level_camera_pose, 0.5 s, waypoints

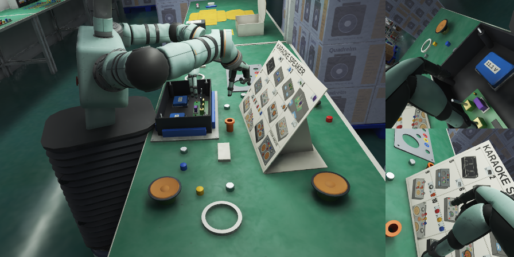R 116 430 884, 0 100 0, 74 0 68, 61, tips 13 -11 103, 13 89 104, 5 37 66. L -40 488 1025, 0 100 0, 5 0 100, 81, tips 13 10 103, 17 -85 105, 3 -90 105. Base. Camera 612, -5 54 84, 100 9 0
R529607471500600500574500568061t500500500i500500500m500500500 L490622506500600500505500600081t500500500i500500500m500500500 B500500500

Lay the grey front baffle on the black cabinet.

R531612483500600500566500575035t499518489i499482489m500499496 L498622518499600500484500599072t500493502i500503500m500508500
